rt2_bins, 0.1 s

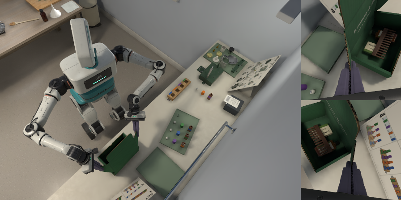R 604 -304 170, 35 24 -91, 85 -50 19, 2. L 559 2 150, 54 -30 -79, -68 -71 -19, 2. Base. Camera 932 -302 1487, -34 36 -87, 63 77 7

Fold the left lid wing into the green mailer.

0 125 130 128 131 129 114 255 126 125 127 125 129 143 255 128 128 128
